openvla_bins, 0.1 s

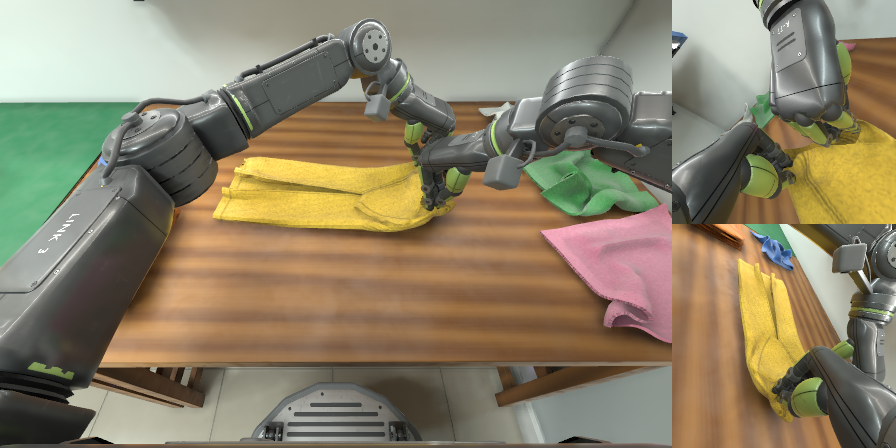R 159 -35 466, 6 62 78, -71 -52 47, 0, tips 11 44 123, 22 48 125, 2 49 125, -13 47 122, -28 49 109. L 165 -119 531, 14 58 80, -99 3 15, 0, tips 14 -36 125, 22 -51 126, 2 -51 126, -13 -47 122, -28 -49 109. Base. Head 0 52. Camera 399, 0 -62 -78

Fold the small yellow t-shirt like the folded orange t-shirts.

123 124 124 128 130 126 0 128 128 128 128 128 128 128 128 128 128 128 128 128 128 128 123 124 123 128 133 124 0 128 128 128 128 128 128 128 128 128 128 128 128 128 128 128 128 128 128 128 128
